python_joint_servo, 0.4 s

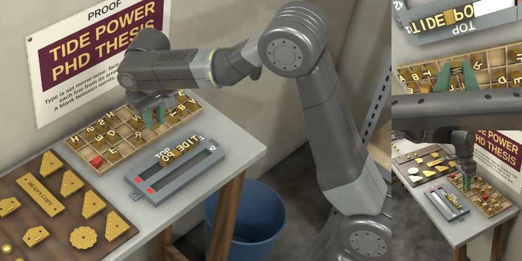R joints -11 41 75 -6 67 33, 605 19 67, -3 -11 -99, 32 94 -11, 20. Torso joints 407. Camera -40 883 1149, 37 -60 -71, -80 -59 8
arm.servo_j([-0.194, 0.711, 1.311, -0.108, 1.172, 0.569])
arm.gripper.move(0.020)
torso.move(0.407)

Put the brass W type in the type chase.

arm.servo_j([-0.248, 0.646, 1.404, -0.020, 1.141, 1.336])
arm.gripper.move(0.000)
